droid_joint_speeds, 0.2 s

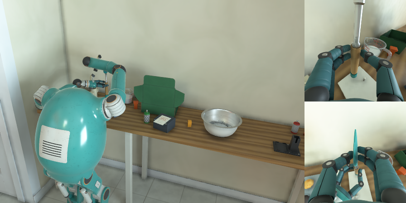R joints 129 14 -81 66 -132 87 -1, 645 129 285, 86 -13 -50, -15 -99 0, 4, tips 0 -10 145, 12 11 146, -12 11 146. L joints 49 48 -18 104 -117 34 -95, 647 133 148, 73 -65 -22, -66 -75 1, 20, tips 0 19 146, 12 -18 147, -12 -17 147. Torso joints 433. Base. Camera -1167 -846 1027, 85 27 -45, 32 -95 3

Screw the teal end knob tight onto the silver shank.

[0.00, 0.00, 0.00, 0.00, 0.00, 0.00, 0.00, 1.00, 0.000, 0.000, 0.000, 0.000, 0.000, 0.000, 0.000, 0.000, 0.000, 0.00, 0.00, 0.00, 0.00, 0.00, 0.00, 0.00, 0.81, 0.000, 0.013, 0.001, 0.000, -0.018, 0.002, 0.000, -0.020, 0.002, 0.000, 0.000, 0.000, 0.00]
